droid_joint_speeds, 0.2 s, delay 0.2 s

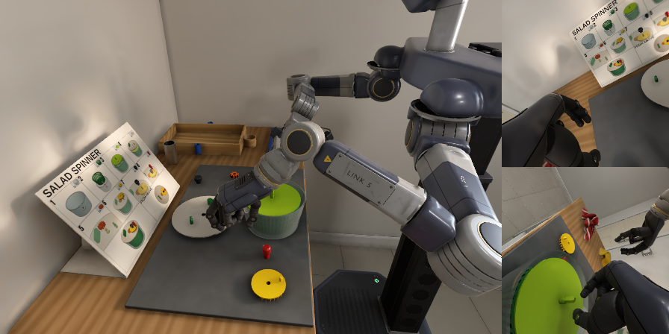R joints 15 82 -87 104 56 -52 -1, 436 122 163, 45 7 -89, 1 100 8, 10, tips 16 29 124, 17 64 125, 6 45 66, -10 42 58, -22 41 52. L joints 77 81 -70 104 64 -76 34, 505 369 217, 7 -3 -100, -98 -18 -7, 43, tips 15 -18 124, 23 -76 126, 6 -78 125, -10 -40 66, -21 -39 59. Torso joints 602. Base. Camera 408 833 637, 11 -85 -51, -99 -12 -2

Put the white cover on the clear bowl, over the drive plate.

[0.79, 0.04, 0.17, 0.34, 0.56, 0.00, -0.60, 0.89, -0.008, 0.001, 0.005, 0.000, 0.000, 0.000, 0.000, 0.001, 0.008, 0.000, 0.002, 0.006, 0.001, -0.003, 0.006, -0.77, -0.15, -0.34, -0.04, -0.82, -0.38, 1.25, 0.66, 0.000, 0.001, 0.000, 0.000, 0.005, 0.000, 0.000, 0.011, 0.000, 0.000, 0.000, 0.000, 0.000, 0.000, 0.000, 0.021, 0.000, 0.000, 0.00]
